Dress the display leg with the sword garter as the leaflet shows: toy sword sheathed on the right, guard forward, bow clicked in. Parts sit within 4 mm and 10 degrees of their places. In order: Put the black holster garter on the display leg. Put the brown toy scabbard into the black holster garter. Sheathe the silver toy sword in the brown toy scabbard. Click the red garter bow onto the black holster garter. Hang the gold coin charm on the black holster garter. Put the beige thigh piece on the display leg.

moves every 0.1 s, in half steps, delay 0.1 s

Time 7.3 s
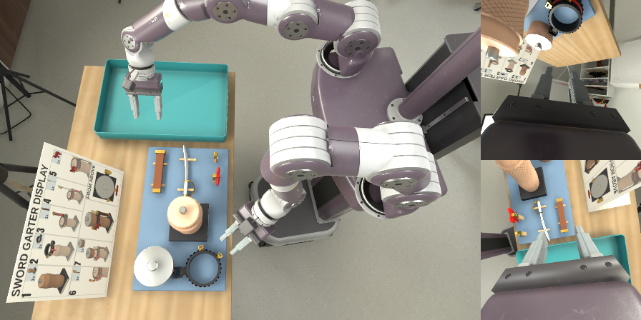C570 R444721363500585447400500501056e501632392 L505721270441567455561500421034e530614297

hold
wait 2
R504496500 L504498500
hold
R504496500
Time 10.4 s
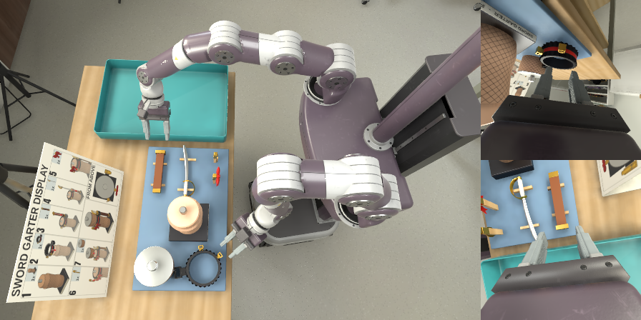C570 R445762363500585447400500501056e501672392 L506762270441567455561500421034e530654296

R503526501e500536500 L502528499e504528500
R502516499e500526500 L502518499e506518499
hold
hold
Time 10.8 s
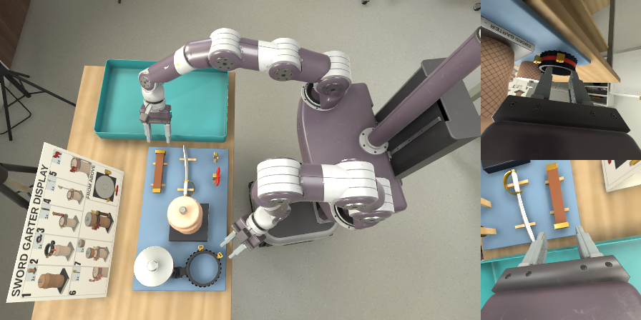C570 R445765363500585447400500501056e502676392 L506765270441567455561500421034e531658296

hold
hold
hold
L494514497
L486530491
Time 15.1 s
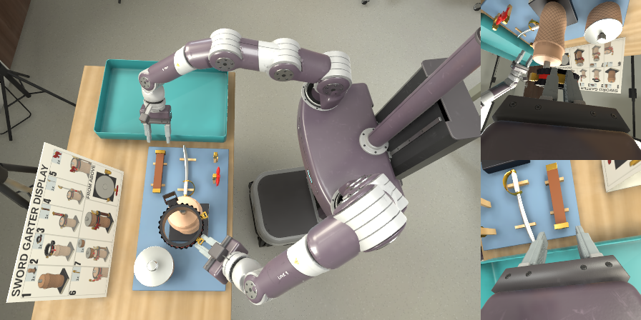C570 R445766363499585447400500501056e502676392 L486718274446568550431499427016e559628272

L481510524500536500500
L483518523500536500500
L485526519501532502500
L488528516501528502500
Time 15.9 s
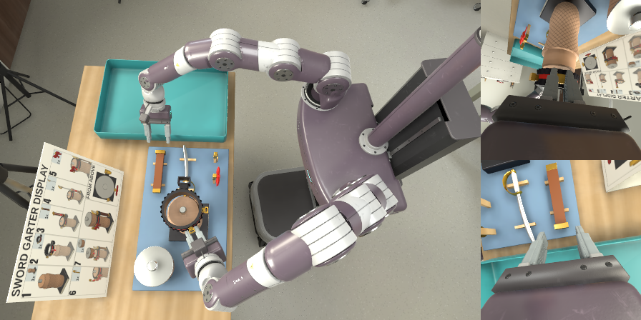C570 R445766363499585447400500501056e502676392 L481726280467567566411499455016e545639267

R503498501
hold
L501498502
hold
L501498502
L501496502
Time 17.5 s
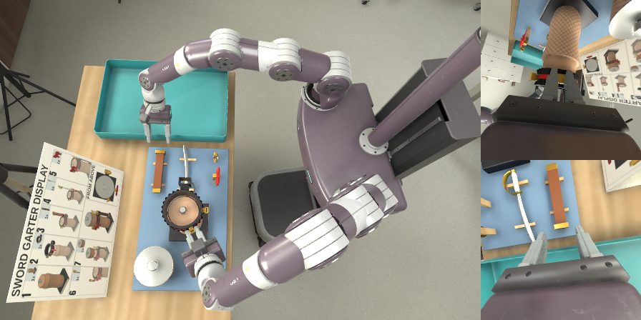C570 R445766363499585447400500501056e502676392 L481732281467567567411501455016e541644265

L503532501
L503522501
L503510501
hold
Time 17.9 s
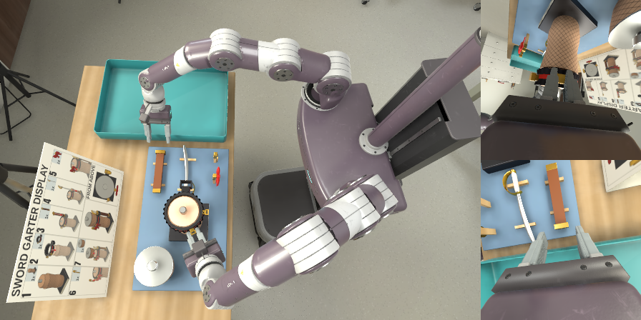C570 R445766363499585447400500501056e502676392 L481738281467567567411501455016e539647264

hold
L503500501500500500518
hold
hold
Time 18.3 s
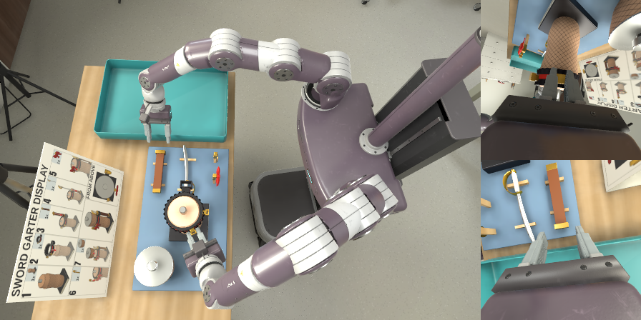C570 R445766363500585447400500501056e502676392 L481738281467567567411501455034e539647264

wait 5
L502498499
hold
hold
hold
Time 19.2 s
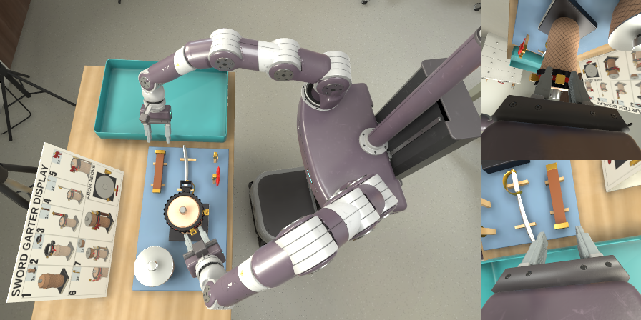C570 R445766363500585447400500501056e502676392 L481738280467567567411501455034e539647264

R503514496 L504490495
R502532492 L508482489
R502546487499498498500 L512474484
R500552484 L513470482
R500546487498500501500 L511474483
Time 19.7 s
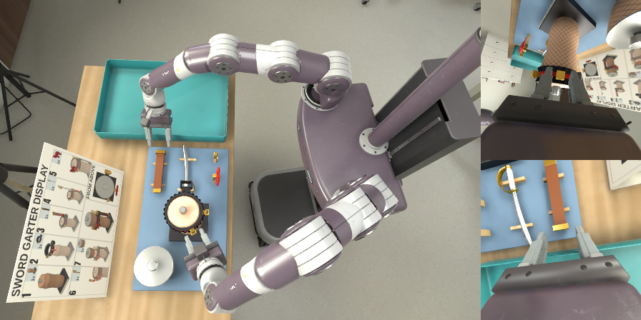C570 R445775360501585447400501500056e500685391 L483734277467567567411501455034e542644263

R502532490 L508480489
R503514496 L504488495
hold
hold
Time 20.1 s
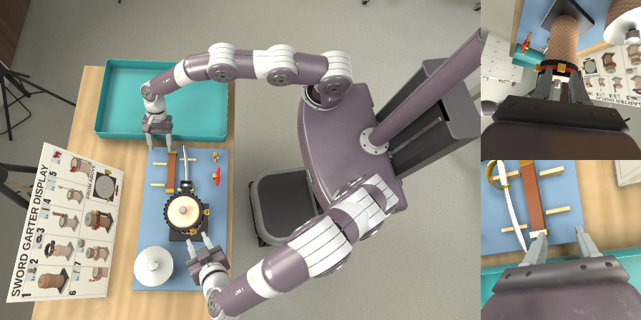C570 R445778360501584446400501500056e500689391 L484731276467567567411501455034e543643263

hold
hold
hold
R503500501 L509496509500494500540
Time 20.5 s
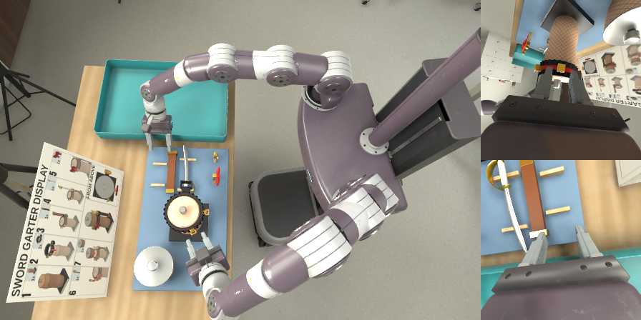C570 R445778360501584446400502500056e500689391 L484731276467567567411501455035e543643262

R504484503 L518492517500488500540
R506462503495500503500 L530484531501480502532
R514446501486498503490 L542480544502474504500
R535462497476498502500 L549482553502470504500
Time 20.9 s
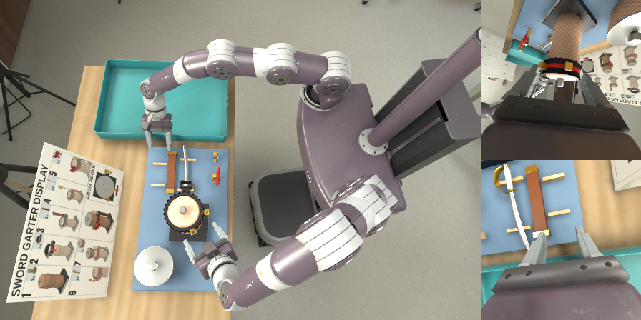C570 R447770359501580441400500499046e500682392 L491728283455565561420500440080e550635267

R549490494470498500500 L550488559501466502500
R545518492474498498500 L544498565501466502500
R534536491481498499500 L538506566502466504500
R520538491 L527514567502466504500
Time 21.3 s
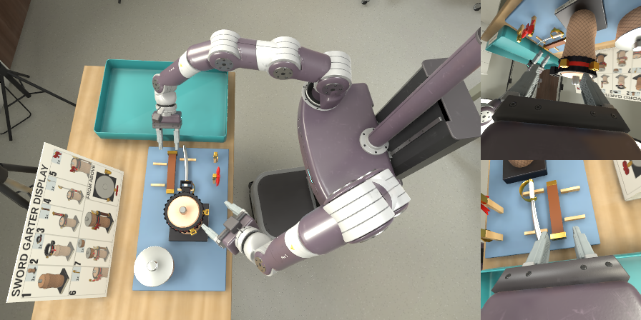C570 R455775358502569428400501498046e501683396 L500729297439564547438499421080e558628278

R507528492 L519520569503466501500e502504558
R503514494498500501500 L508528570503466501500
L497534570502464504500
R501498502 L490540566502464504500
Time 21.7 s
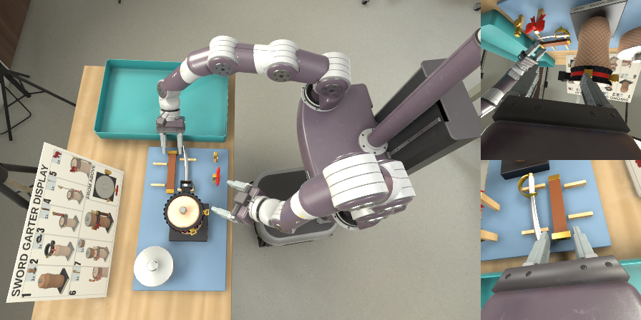C570 R455778357502569427400500498046e501687396 L501736312428563530461499408080e555630292

L486546567502464504500
L484552563502464504500
L485554560503466505500
L486552555503468505500
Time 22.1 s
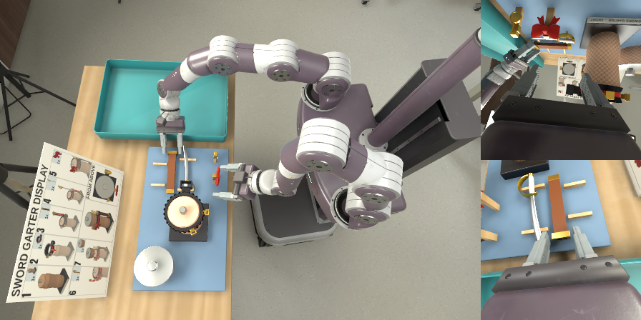C570 R455778357502569427400501498046e501687396 L497747325422561511485499401080e547642314

L489546547502472504500
L492532536502480504500
L494520523501486502500
L498510510
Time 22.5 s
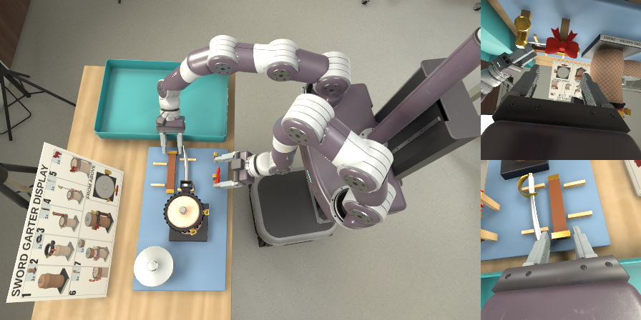C570 R455778357502569427400501498046e501687396 L496754332420560500499499400080e545650329

Le511508499
hold
hold
R503498496503500501500
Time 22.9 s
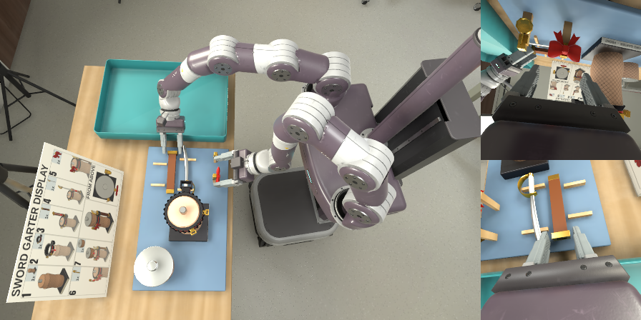C570 R455778357502569427400501498046e501687396 L496754332420560500499499400080e546651329

R503496496504500500500
R501496497504500500500 L502498499
R501496497504500500500
R503496496503500501500
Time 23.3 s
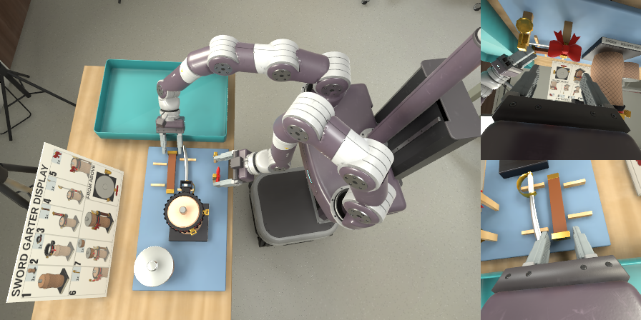C570 R455778356502571430400501498046e501686395 L496754332420560500499499400080e546651329

hold
hold
R502498499500500500460
R502498499500500500460
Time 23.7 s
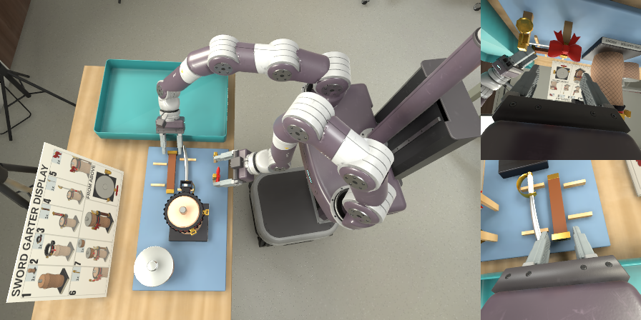C570 R455778356501571430400501499044e501685395 L496754332420560500499499400080e546651329

R502498499500500500460
R502498499500500500490
R502498499500500500490
R502498499501500502490
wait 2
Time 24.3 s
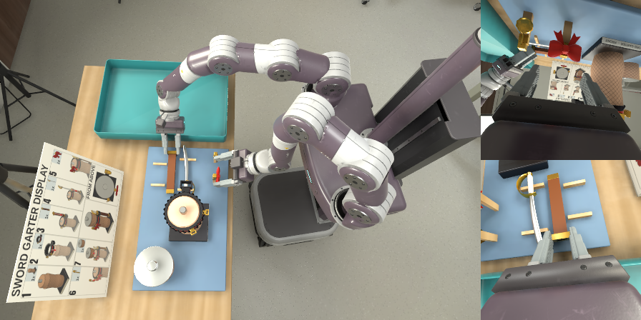C570 R455778356501571430400500498034e501685395 L496754332420560500499499400080e546651329

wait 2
R504484498501502497500
R504468498502506495500
R503460496501512488500
R503460494499518482500
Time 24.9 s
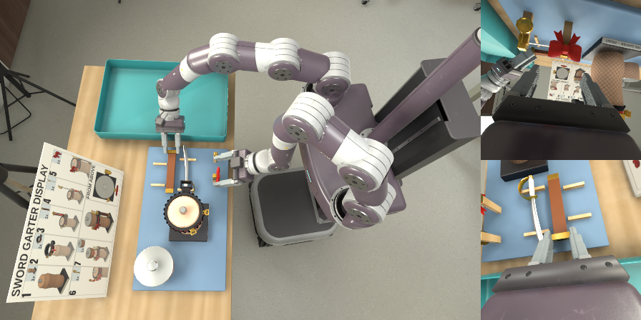C570 R455773356501572430400505503034e502680395 L496754332420560500499499400080e546651329

R504460491498524476500
R505458488499526473500
R506456486499526473500
R508456482500526475500
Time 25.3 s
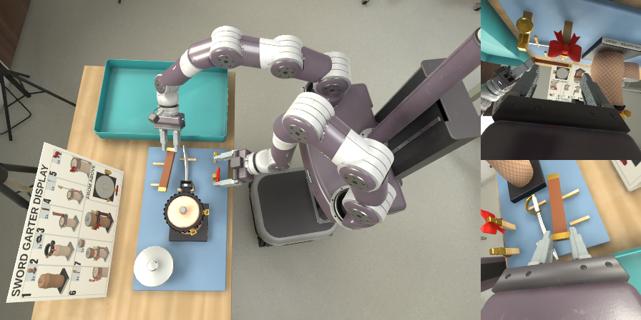C570 R456765354501571430404521520034e503673393 L496754332420560500499499400080e546651329

R510458481500528475500
R509458479499528473500
R509458479499526473500
R511458478500526475500
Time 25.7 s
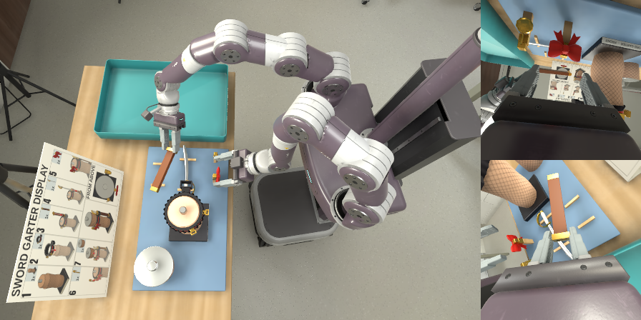C570 R457757350501571430416539539034e506665391 L496754332420560500499499400080e546651329

R510458476500526475500
R512458476499526473500
R512458476499526473500
R512458476500526475500
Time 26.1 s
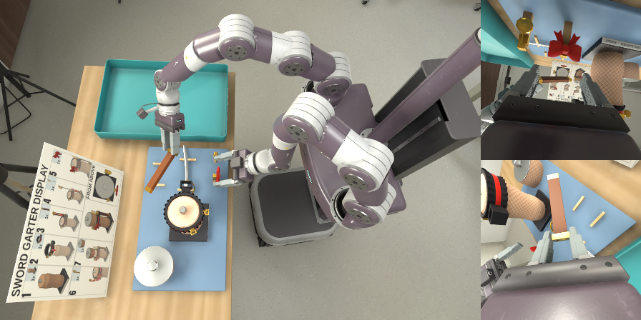C570 R460747345500571430438555555034e509658388 L496754332420560500499499400080e546651329

R512458476500526475500
R513458477499528473500
R513458477499528473500
R513458477499526473500
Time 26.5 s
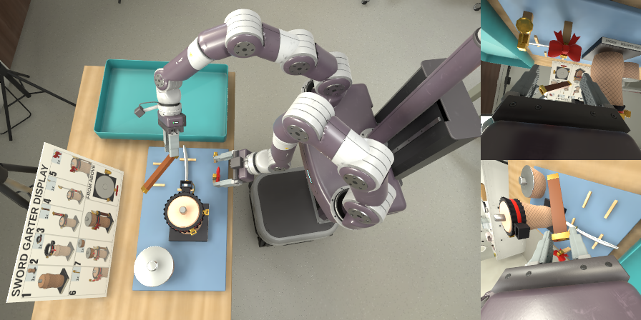C570 R462738340500571430463565566034e513651385 L496754332420560500499499400080e546651329

R513458477498526476500
R514456479500526475500
R514456479499526473500
R512456480499526473500
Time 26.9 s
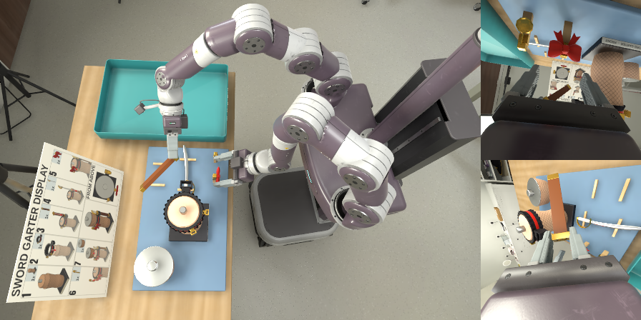C570 R464729336499571430490570571034e518645383 L496754332420560500499499400080e546651329

R511456478499526473500
R511454478500526475500
R512454480500528475500
R513454482499528473500
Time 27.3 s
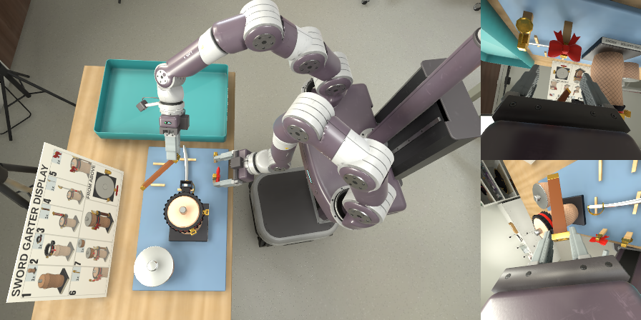C570 R466720331499571430518569570034e523640381 L496754332420560500499499400080e546651329

R512454480499526473500
R510456481500526475500
R510454481500526475500
R511456483499526473500
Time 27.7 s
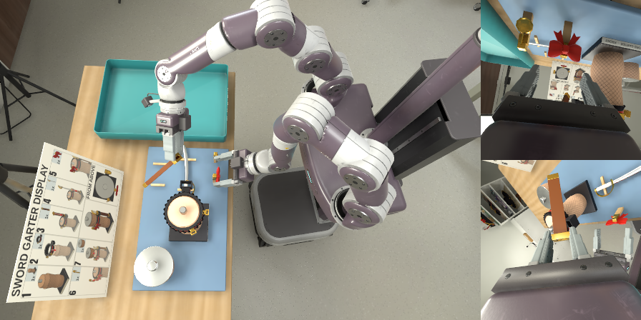C570 R468711328499572430545563564034e528635380 L496754332420560500499499400080e546651329

R510456481499528473500
R510456481499528473500
R511458483500526475500
R511460483500526475500
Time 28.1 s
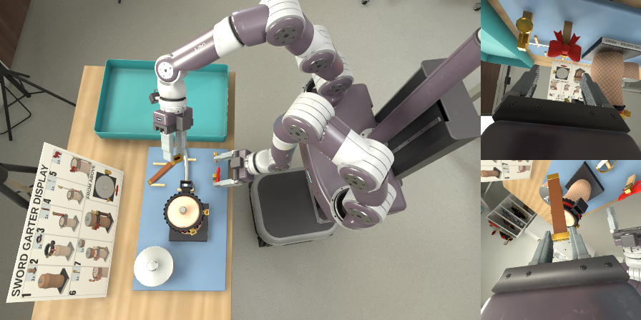C570 R469703324499572430566553553034e532632379 L496754332420560500499499400080e546651329

R509464484499528473500
R509466484499528473500
R509470484499526473500
R510474485498526476500
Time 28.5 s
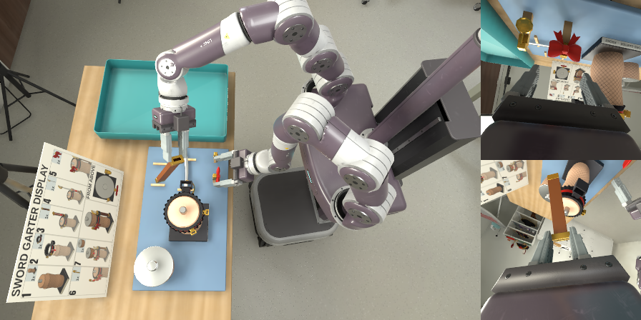C570 R471695321499572431585538537034e535630378 L496754332420560500499499400080e546651329

R509478488498526476500
R509482488499526473500
R509488488499526473500
R510494490500526475500
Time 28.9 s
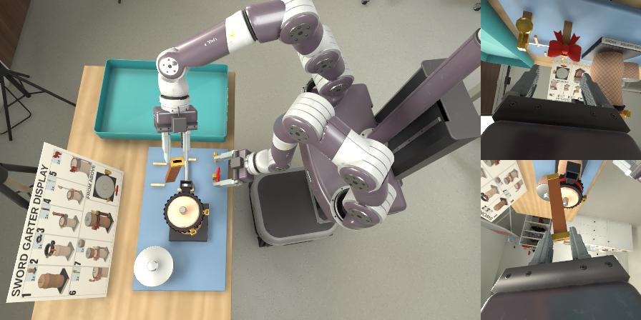C570 R472691318499572431596520519034e536629377 L496754332420560500499499400080e546651329

R511498492501526477500
R511502494500522479500
R507502496499516485500
R505502497499510489500
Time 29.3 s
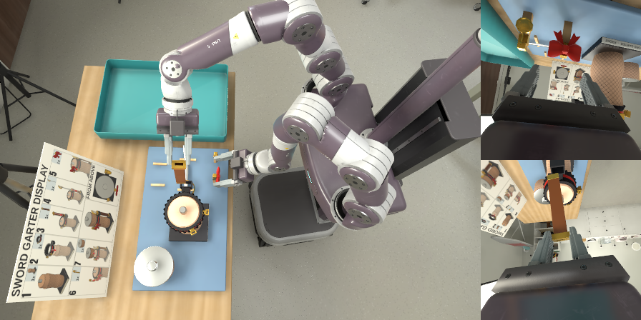C570 R474692317499572431600504502034e537629377 L496754332420560500499499400080e546651329

hold
R503500501502502499500
R503498501
R504498498500500500500
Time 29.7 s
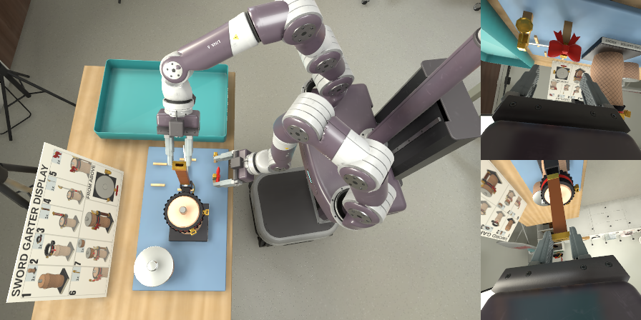C570 R474692317499572431600500498034e538629377 L496754332420560500499499400080e546651329

hold
R503508501
R501516502500502500500
R501522502
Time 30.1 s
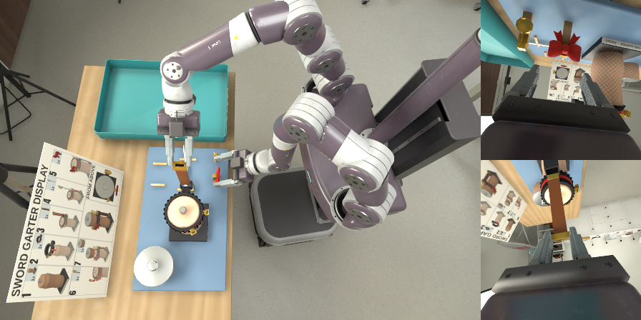C570 R474694317498572431600500498034e537629377 L496754332420560500499499400080e546651329

R503526501
R502538499
R502552499
R502568499
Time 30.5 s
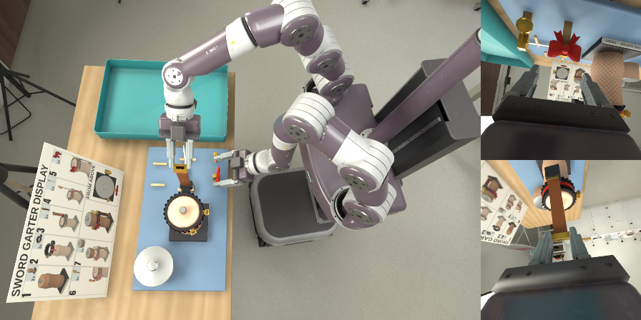C570 R474701317498572431600500497034e534631376 L496754332420560500499499400080e546651329

R503578501
R503582501
R503580501
R504574500
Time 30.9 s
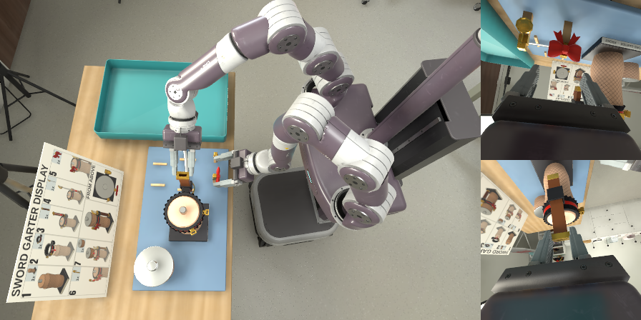C570 R474718317499572431600500497034e528637374 L496754332420560500499499400080e546651329

R503564501
R502544499
R502528499
R503512501
